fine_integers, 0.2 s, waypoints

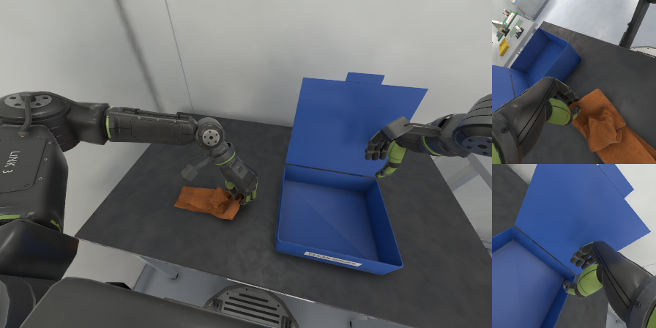R 450 -237 1001, 0 0 -100, 99 10 0, 42, tips 15 18 124, 21 75 125, 4 75 125, -13 76 122, -28 77 109. L 376 95 855, 4 11 -99, 30 95 12, 1, tips 17 -43 122, 21 -60 126, 4 -58 125, -13 -53 122, -28 -55 109. Base. Head 11 49. Camera 99 15 1339, 64 13 -75, 20 -98 0
45049,-23710,100117,21024,23315,-68,4180,1507,1822,12400,2112,7526,12521,410,7478,12507,-1285,7555,12208,-2764,7713,10894,37615,9462,85474,4694,30761,1867,134,1716,-4275,12200,2143,-6027,12594,431,-5792,12473,-1273,-5319,12200,-2767,-5517,10949,0,0,0,2006,8515

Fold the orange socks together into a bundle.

45051,-23719,100114,21025,23313,-70,4200,1518,1803,12401,2110,7532,12518,413,7484,12503,-1282,7561,12205,-2759,7731,10893,37589,9492,85483,4696,30761,1869,0,1847,-6361,11208,2033,-4223,11894,431,-4992,12173,-1273,-5321,12197,-2758,-5368,10948,0,0,-3,1988,8506
